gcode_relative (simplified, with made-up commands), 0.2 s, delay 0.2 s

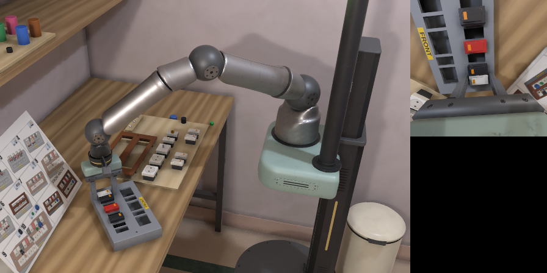R 585 364 48, 1 -1 -100, 76 65 0, 50. Base. Camera 23 1431 996, 19 -83 -53, -97 -24 2

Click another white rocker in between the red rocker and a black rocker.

G91 G1 X-7.6 Y-11.7 Z16.4 A0.0 B0.0 C-3.0 S49.8
